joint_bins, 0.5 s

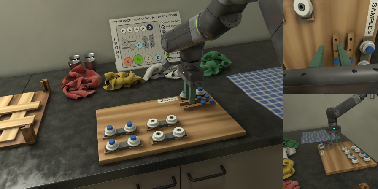R joints -24 55 60 0 65 99, 662 196 936, 0 0 -100, 97 25 0, 30. Torso joints 486. Base. Camera -99 319 1375, 88 6 -48, 3 -100 -8

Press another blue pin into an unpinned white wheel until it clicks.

146 134 120 128 130 116 70 128 128 128 128
